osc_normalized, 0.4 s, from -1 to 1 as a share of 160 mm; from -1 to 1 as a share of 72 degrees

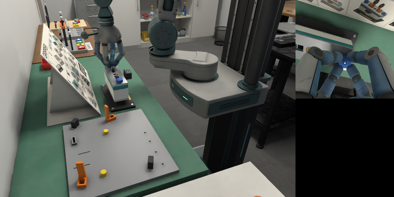R 398 -173 977, 0 0 -100, -50 -87 0, 19, tips 0 -19 156, 19 0 156, 0 19 157, -19 0 157. Base. Camera 576 738 1359, -30 -79 -53, -93 36 -1

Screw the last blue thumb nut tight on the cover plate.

[-0.004, -0.003, -0.001, -0.002, 0.005, -0.449, 0.95, 0.000, 0.000, 0.000, 0.000, 0.000, 0.000, 0.000, 0.000, 0.000, 0.000, 0.000, 0.000, 0.000, 0.000, 0.000]
